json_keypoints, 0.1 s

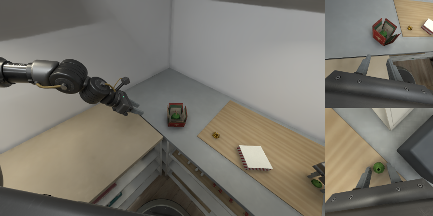R 352 -631 820, 7 -19 -98, -94 -34 0, 44. L 505 180 999, 38 -51 -77, -80 -60 0, 45. Base. Camera 129 12 1424, 68 10 -73, 14 -99 0
{"right": {"points": [343.7, -608.2, 937.3, 382.1, -620.4, 819.8, 322.0, -641.9, 819.8]}, "left": {"points": [459.2, 242.0, 1091.3, 479.1, 160.9, 999.2, 531.4, 199.7, 999.4]}, "base": [0.0, 0.0, 0.000]}

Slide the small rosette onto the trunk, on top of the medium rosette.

{"right": {"points": [343.6, -608.4, 937.1, 380.8, -621.0, 819.7, 323.5, -641.5, 819.5]}, "left": {"points": [459.3, 242.1, 1091.1, 479.2, 160.9, 999.1, 531.6, 199.8, 999.2]}}
